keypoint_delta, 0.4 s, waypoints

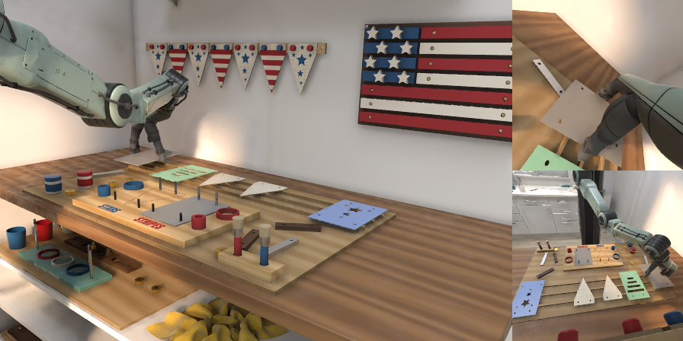R -341 319 1451, 3 100 6, -79 -1 61, 115, tips 19 -12 148, 31 125 149, 8 124 150, -14 49 73. Base. Camera 380, 0 24 97, 100 -2 0

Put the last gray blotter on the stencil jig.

R500402500491501508510501493t500506502i500496501m501498501r500501499 B500500500
